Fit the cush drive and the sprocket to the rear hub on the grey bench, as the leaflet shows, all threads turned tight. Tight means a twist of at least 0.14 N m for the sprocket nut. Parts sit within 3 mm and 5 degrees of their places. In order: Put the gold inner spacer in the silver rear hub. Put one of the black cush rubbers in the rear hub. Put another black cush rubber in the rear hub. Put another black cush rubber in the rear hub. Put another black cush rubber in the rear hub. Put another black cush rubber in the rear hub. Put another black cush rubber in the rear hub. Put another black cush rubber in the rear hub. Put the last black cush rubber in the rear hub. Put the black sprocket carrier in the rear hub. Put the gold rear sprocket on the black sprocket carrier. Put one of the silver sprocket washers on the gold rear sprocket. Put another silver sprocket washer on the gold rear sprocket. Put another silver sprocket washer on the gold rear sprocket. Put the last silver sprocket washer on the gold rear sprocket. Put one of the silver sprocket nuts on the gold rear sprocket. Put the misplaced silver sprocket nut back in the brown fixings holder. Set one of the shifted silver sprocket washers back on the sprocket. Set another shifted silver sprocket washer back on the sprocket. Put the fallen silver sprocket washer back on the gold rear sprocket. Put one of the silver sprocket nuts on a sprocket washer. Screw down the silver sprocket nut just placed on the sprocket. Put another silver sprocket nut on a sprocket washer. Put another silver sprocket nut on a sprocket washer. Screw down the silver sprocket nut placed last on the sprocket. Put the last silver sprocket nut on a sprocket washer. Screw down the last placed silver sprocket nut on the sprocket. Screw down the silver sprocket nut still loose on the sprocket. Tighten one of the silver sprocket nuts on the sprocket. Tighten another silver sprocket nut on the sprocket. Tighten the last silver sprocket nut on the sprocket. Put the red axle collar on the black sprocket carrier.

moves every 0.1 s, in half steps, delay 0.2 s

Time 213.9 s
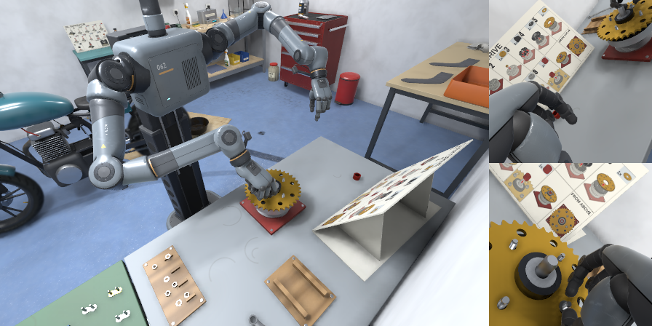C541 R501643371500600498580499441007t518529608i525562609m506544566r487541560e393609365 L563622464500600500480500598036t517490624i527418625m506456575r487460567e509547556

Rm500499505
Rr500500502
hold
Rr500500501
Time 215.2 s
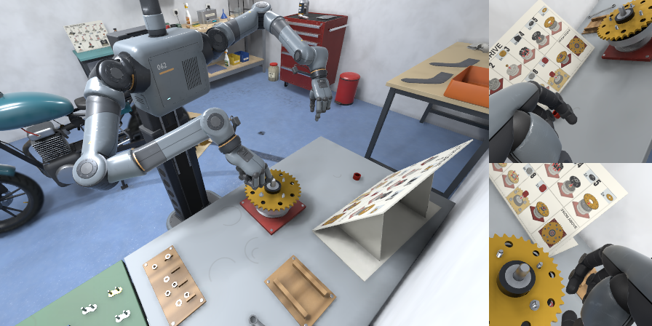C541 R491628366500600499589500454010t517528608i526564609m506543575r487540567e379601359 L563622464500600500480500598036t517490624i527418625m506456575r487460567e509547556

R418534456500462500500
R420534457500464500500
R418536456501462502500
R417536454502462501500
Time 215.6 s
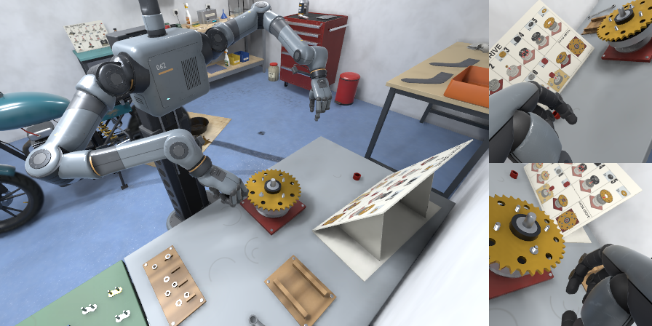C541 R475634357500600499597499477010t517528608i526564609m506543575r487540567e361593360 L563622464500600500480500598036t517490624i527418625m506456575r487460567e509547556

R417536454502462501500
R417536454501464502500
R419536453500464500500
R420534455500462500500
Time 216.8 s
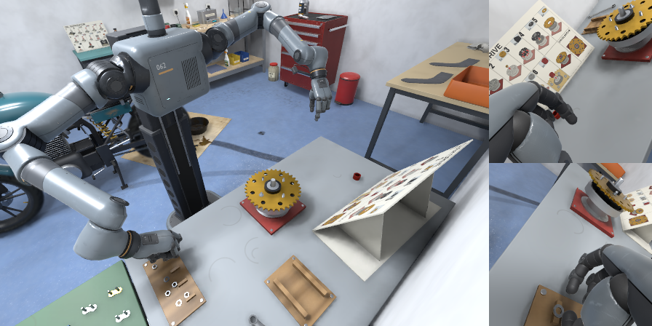C541 R429664331500600501588500548010t517528608i526564609m506543575r487540567e344582365 L563622464500600500480500598036t517490624i527418625m506456575r487460567e509546556

R500500500500498500500
hold
hold
Rt501501499i500498499
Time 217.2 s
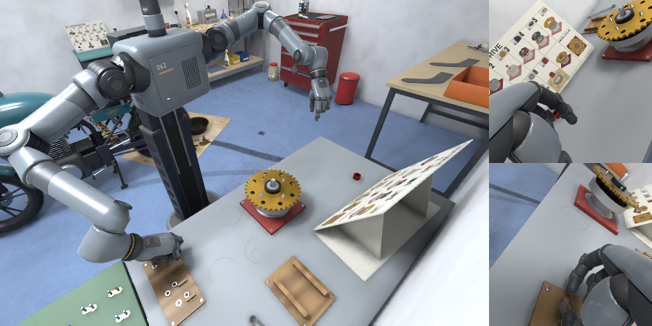C541 R429665331500600500588500548010t517528608i526564609m506543575r487540567e344583365 L563622464500600500480500598036t517490624i527418625m506456575r487460567e509546556

R499504498t501504499i500496498m500500498r500500499
R499508498t500501500i500499500m500501500r500500501
R500508500t500503499i500498499m500500499r500500499
R500508500t500503499i500498499m500500497r500500497
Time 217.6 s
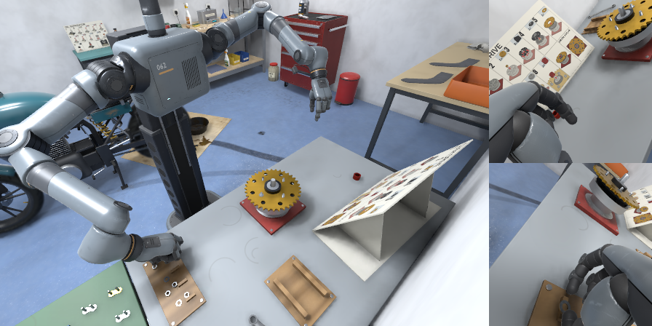C541 R429665331500600500587500548008t517529607i525563609m506543574r487540566e345583365 L563622464500600500480500598036t517490624i527418625m506456575r487460567e509546556

R500508500t500499500i500500501m500500501r500500501
Rt500499500i500499500m500500501r500500501
R500500500t499498502i500502502m500500503
hold
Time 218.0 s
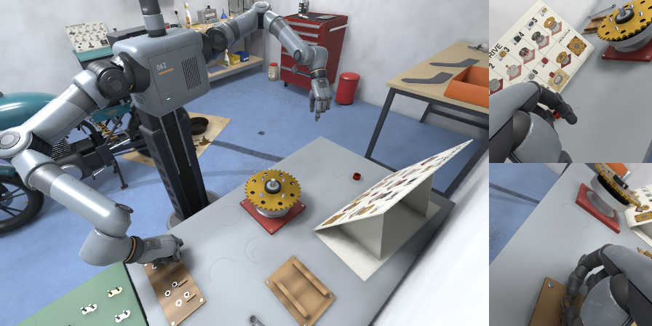C541 R429667331500600500588500548004t518532606i525561608m506544572r487540565e345584365 L563622464500600500480500598036t517490624i527418625m506456575r487460567e509546556

Ri500503502
R498502501i500503501
hold
hold
Rt500504500i499496500
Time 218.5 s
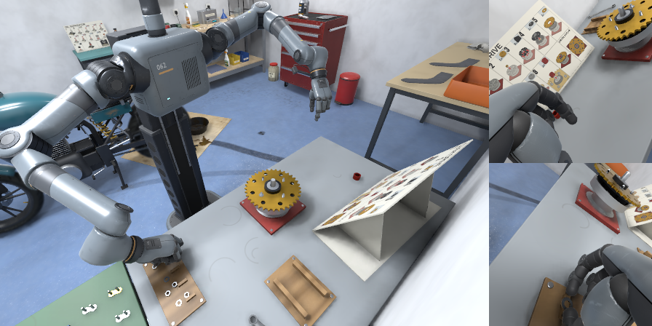C541 R429666331500600500588500548006t517531607i525562609m506544575r487540567e345584365 L563622464500600500480500598036t517490624i527418625m506456575r487460567e509546556

hold
Ri499495500
Rt500503500i499495500
Rt501500500i500498499m500500499
Rt501502499i500497498m500500497r500500497
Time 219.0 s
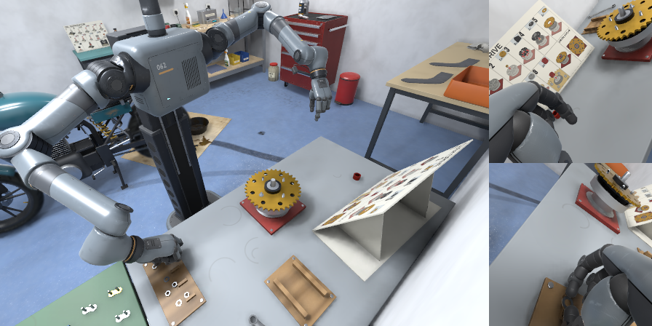C541 R429666331500600500588500548002t517534607i525560609m506544575r487540567e345584365 L563622464500600500480500598036t517490624i527418625m506456575r487460567e509546556

Rt501502498
R498502499t501504499i500496498m500500497r500500497
Rm500500497r500500497
hold
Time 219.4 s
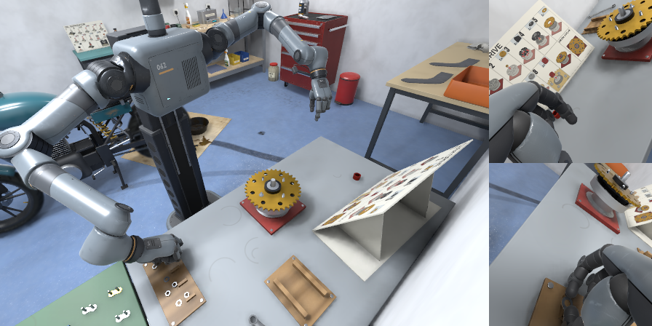C541 R429666331500600500588500548002t517533607i525559609m506544573r487540564e345584365 L563622464500600500480500598036t517490624i527418625m506456575r487460567e509546556

Rm500500497r500500497
R500496500
R500486500i500495498m500500497r500501497
R507472502499502498500
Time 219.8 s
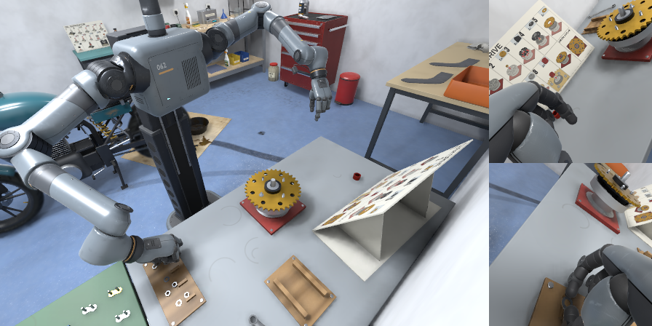C541 R429666331500600500588500548002t517534607i525559609m506544570r487540561e345584365 L563622464500600500480500598036t517490624i527418625m506456575r487460567e509546556

R526458512500504500500
R549454522500508500500t501504498m500501498r500501499
R574456530500510500500
R588464537500512500500
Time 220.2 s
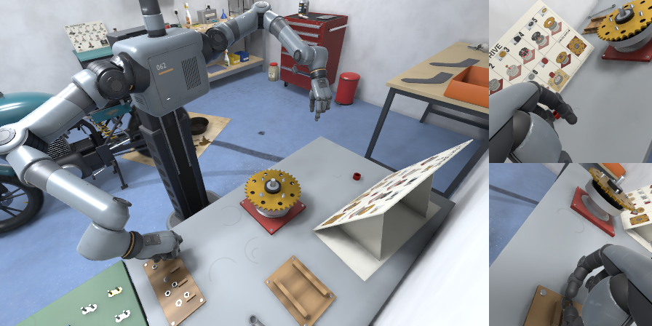C541 R431661332500600500588500547002t517533608i525559609m506544567r487541559e344581365 L563622464500600500480500598036t517490624i527418625m506456575r487460567e509546556

R595466539499514498500
R595466539499514498500
R593466539500514500500
R593466539500514500500
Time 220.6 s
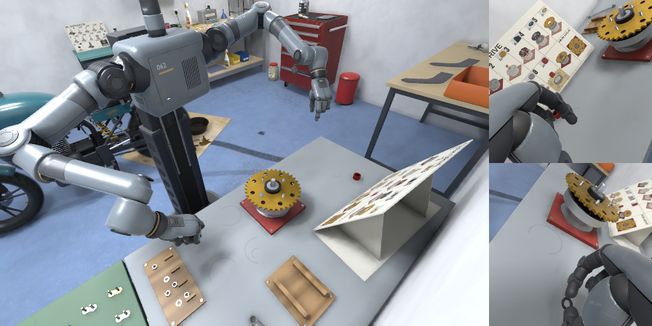C541 R449652339500600500592500539002t517533608i525558609m506545565r487542558e350582361 L563622464500600500480500598036t517490624i527418625m506456575r487460567e509546556

R593466539499514498500
R595466539499514498500
R595468539499514498500
R595472539499514498500
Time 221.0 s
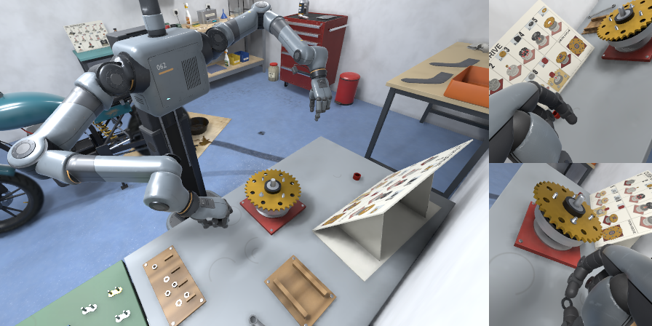C541 R470645348500600500596500529002t517533608i525558609m506545565r487542558e361588358 L563622464500600500480500598036t517490624i527418625m506456575r487460567e509546556

R595474539500514500500
R595478539500514500500
R595482539499514498500
R593486539499514498500
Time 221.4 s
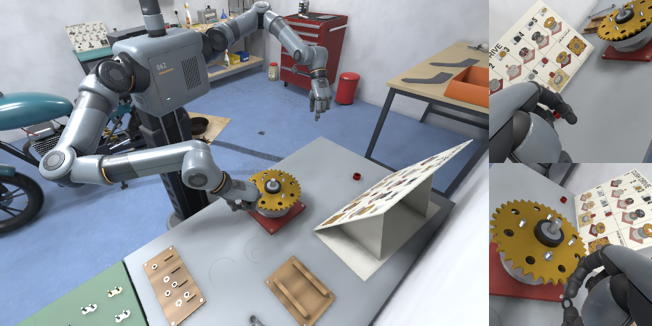C541 R491639356500600500598500519002t517533608i525558609m506545565r487542558e379594356 L563622464500600500480500598036t517490624i527418625m506456575r487460567e509546556

R591490538499512498500
R577502531499510498500
R549518520
R521526509500504500500
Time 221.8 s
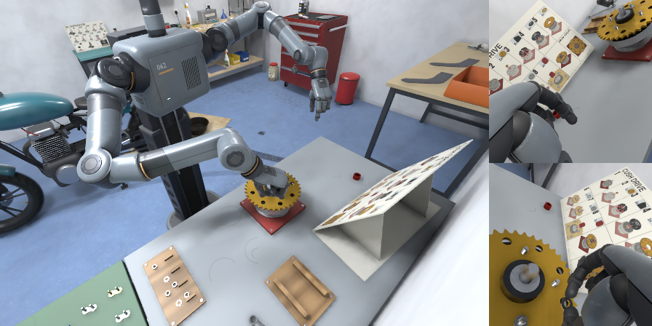C541 R512635365500600500600500509002t517533608i525558609m506545565r487542558e399598358 L563622464500600500480500598036t517490624i527418625m506456575r487460567e509546556

hold
R498504499499500498500
hold
hold
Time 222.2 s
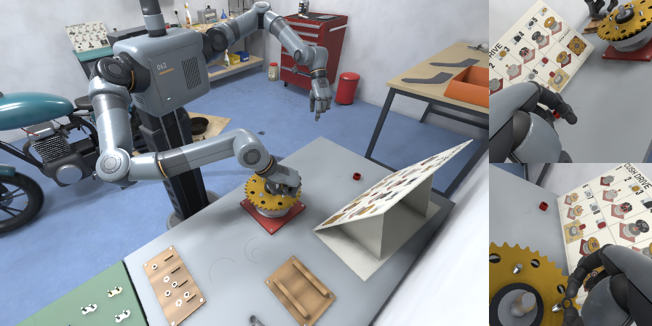C541 R519639368500600500600500505002t517533608i525558609m506545565r487542558e406600361 L563622464500600500480500598036t517490624i527418625m506456575r487460567e509546556

hold
R501504502499500502500
R501508504497500505500
R502510506497500505500
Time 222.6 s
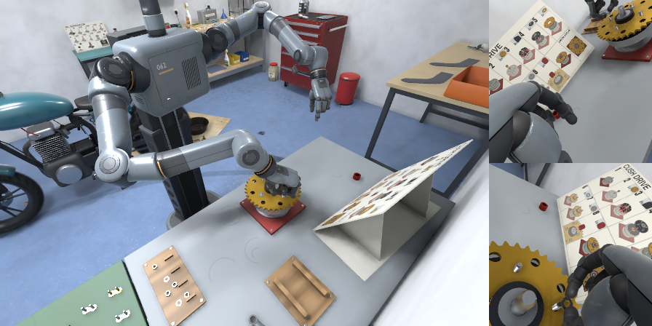C541 R519639368500600500600500506002t517533608i525558609m506545565r487542558e405600361 L563622464500600500480500598036t517490624i527418625m506456575r487460567e509546556

R501510504499502504500
R501510502
R500508500
R498508501
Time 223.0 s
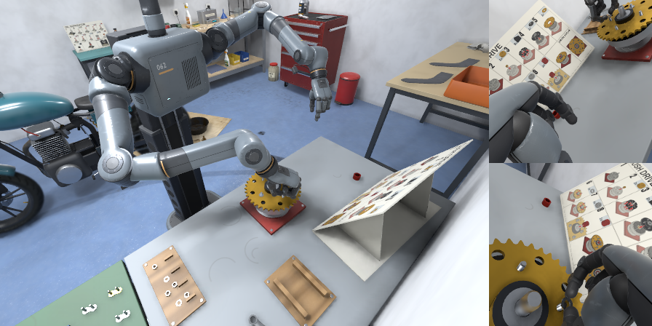C541 R519642369497600498600503505002t517533608i525558609m506545565r487542558e407601361 L563622464500600500480500598036t517490624i527418625m506456575r487460567e509546556

R498506501t502505497i500497499
R500504500
hold
hold
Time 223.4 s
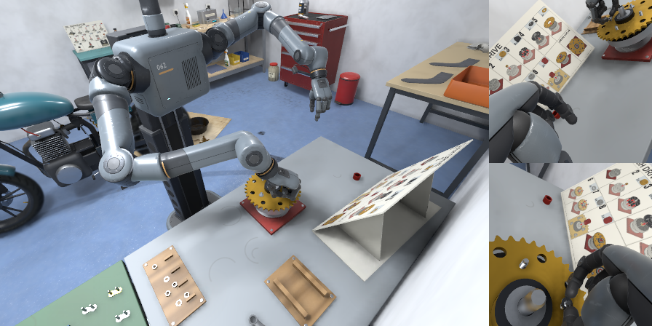C541 R519643369497600498600503505002t517533608i525559609m506545565r487542558e407601362 L563622464500600500480500598036t517490624i527418625m506456575r487460567e509546556

hold
hold
Rt501502499i500497499
Rt500501500i500499500
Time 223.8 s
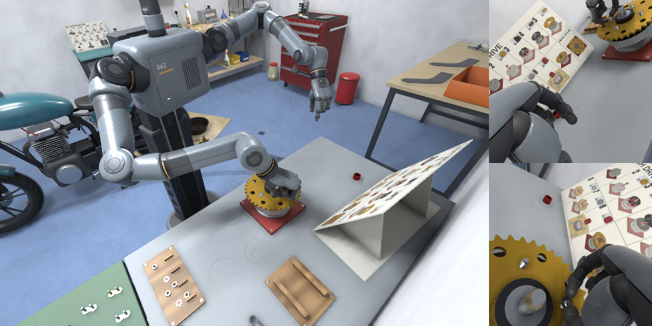C541 R519643369497600498600503505002t517534607i525559610m506545565r487542558e407601362 L563622464500600500480500598036t517490624i527418625m506456575r487460567e509546556

Rt500499500i500501500
Rt500498500i500502500
Rt500497500i500503500
Rt500497500i500504499m500499503r500499503
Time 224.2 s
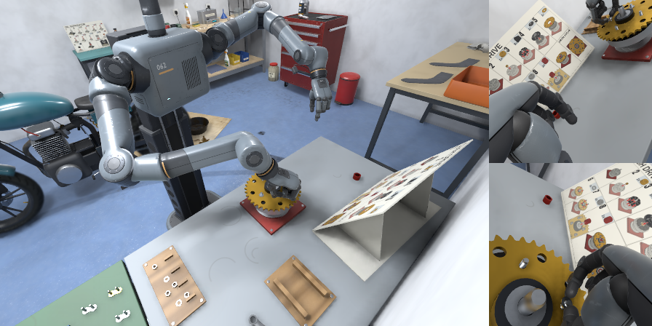C541 R519643369497600498600503505002t517533607i525559610m506545565r487542558e407601362 L563622464500600500480500598036t517490624i527418625m506456575r487460567e509546556

Rm500500505r500499505
Rm500499507r500499505
Rt500499500m500500506r500499505
Rm500500504r500499504
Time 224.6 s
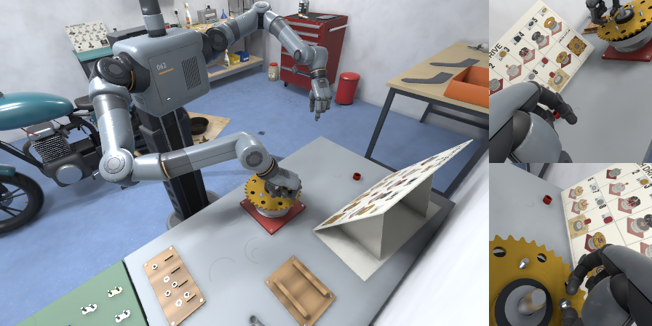C541 R519643369497600498600503505007t517531607i525563609m506544568r487541560e407601362 L563622464500600500480500598036t517490624i527418625m506456575r487460567e509546556

Rm500500503
hold
Ri500499500
hold
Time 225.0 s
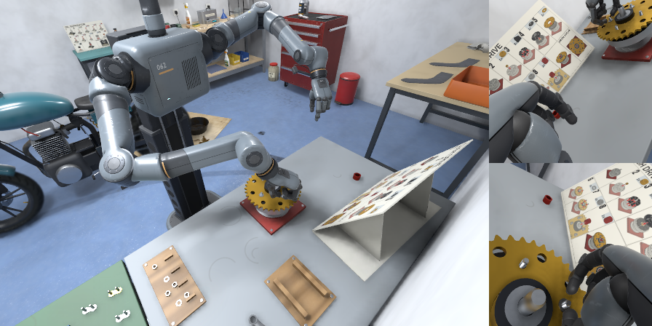C541 R519643369497600498600503505008t517529607i525563609m506544575r487540566e407601362 L563622464500600500480500598036t517490624i527418625m506456575r487460567e509546556

hold
R498476501t500498500i500502500
R493452498i500502500
R475442484t500499500
R449448470
R428474455
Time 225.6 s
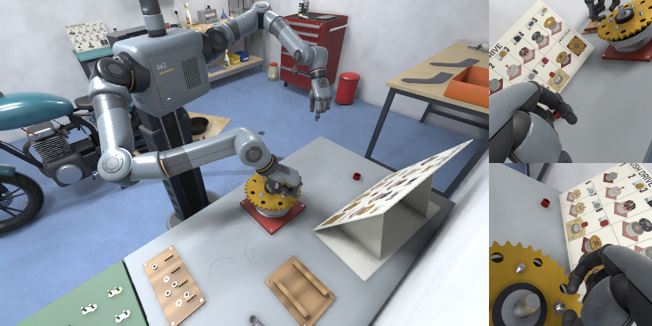C541 R518637368497600498600503505010t517528607i526565609m506544575r487540566e405599359 L563622464500600500480500598036t517490624i527418625m506456575r487460567e509546556

R416502448e414484481
R411516445502500499500
R411518447
R414522448
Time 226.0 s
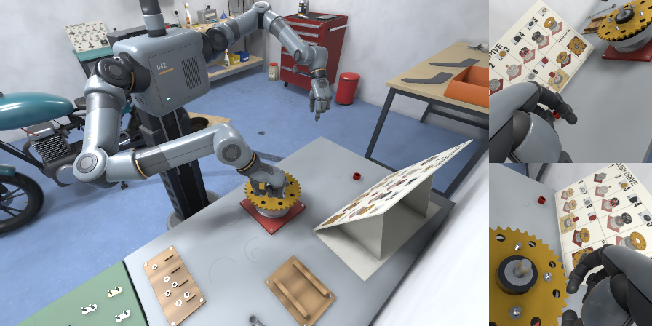C541 R504632360497600498600503505010t517528607i526565609m506544575r487540566e393596356 L563622464500600500480500598036t517490624i527418625m506456575r487460567e509546556

R415524446500500500500
R415524446
R414526448
R413528446502500499500
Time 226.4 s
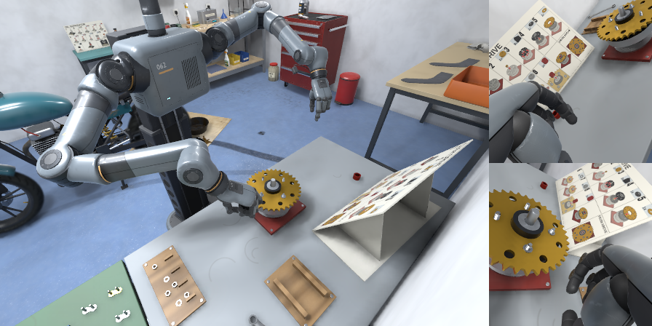C541 R483637346498600498600502505010t517528607i526565609m506544575r487540566e369591356 L563622464500600500480500598036t517490624i527418625m506456575r487460567e509546556

R416528448
R416528448500500500500
R413530446
R413530446499500498500
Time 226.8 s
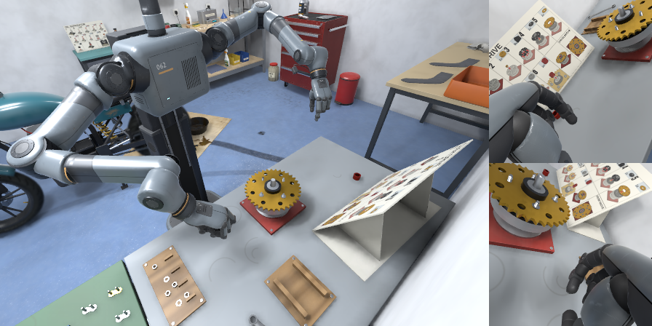C541 R464643335499600499600501505010t517528607i526565609m506544575r487540566e355584359 L563622464500600500480500598036t517490624i527418625m506456575r487460567e509546556

R416528448
R416530448
R418534449
R431548456502500499500
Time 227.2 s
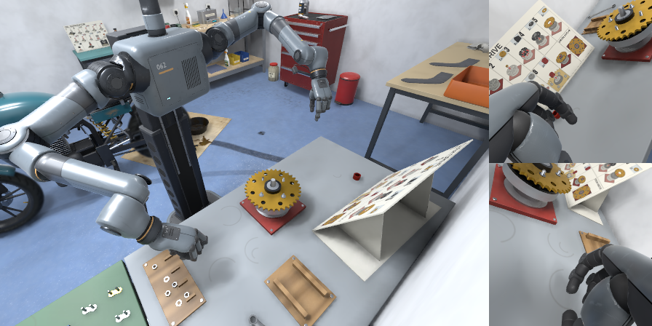C541 R447649325500600499600500505010t517528607i526565609m506544575r487540566e347579362 L563622464500600500480500598036t517490624i527418625m506456575r487460567e509546556

R451560470
R473558482
R492546494
R500526500
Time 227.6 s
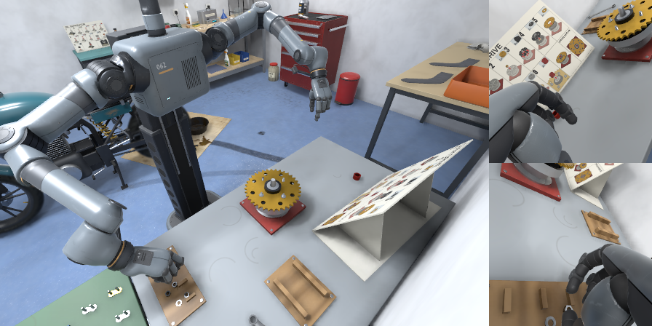C541 R432659315501600500600499505010t517528607i526565609m506544575r487540566e344582365 L563622464500600500480500598036t517490624i527418625m506456575r487460567e509546556

hold
hold
hold
hold
